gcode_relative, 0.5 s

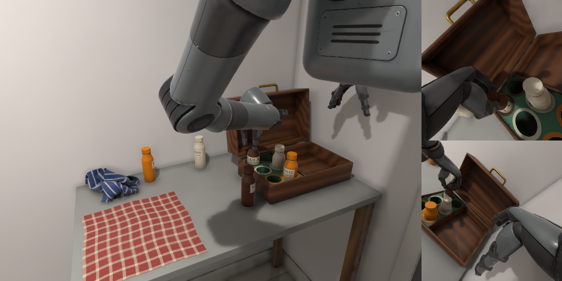R 322 -390 270, 0 0 -100, 100 0 0, 96, tips 17 -13 122, 29 106 124, 6 107 125, -18 107 121. L 508 -143 139, 3 -3 -100, -82 57 -4, 21, tips 17 -29 123, 25 -67 125, 6 -66 125, -14 -60 121. Camera -133 461 537, 77 -50 -40, -56 -83 -3

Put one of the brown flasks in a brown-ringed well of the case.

T1 G91 G1 X0.1 Y0.1 Z0.0
T2 G91 G1 X-1.3 Y1.6 Z19.7 A0.0 B0.0 C0.0 S28.3
T2 M100 (thumb) -3.2 29.9 9.5
T2 M100 (index) 1.2 -22.0 6.3
T2 M100 (middle) 0.0 -13.9 4.4
T2 M100 (ring) 0.2 -3.2 0.0
